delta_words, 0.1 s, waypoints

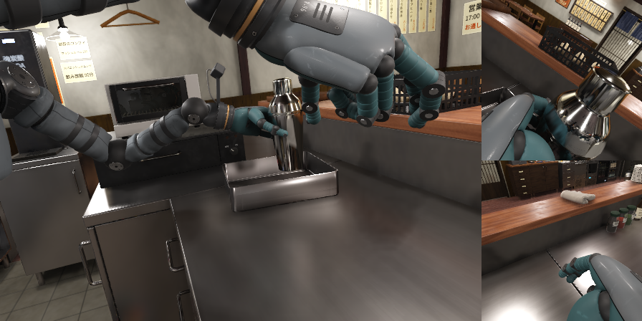R 118 47 309, 31 79 52, 86 0 -51, 85, tips 15 -4 125, 24 97 126, 7 97 125, -10 40 66, -22 39 60. L 98 127 692, 78 41 -47, -52 0 -86, 64, tips 14 -9 124, 21 -87 125, 4 -88 125, -13 -87 122, -28 -84 109. Camera 316, -3 26 96, 99 12 0

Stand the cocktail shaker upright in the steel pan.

R right 0 open 1t500500500i500500500m500500500r500499499l500500500 L left 30 down 10 away 90 ccw 4 close 15t503472496i499514499m500508499r500504500l500500500
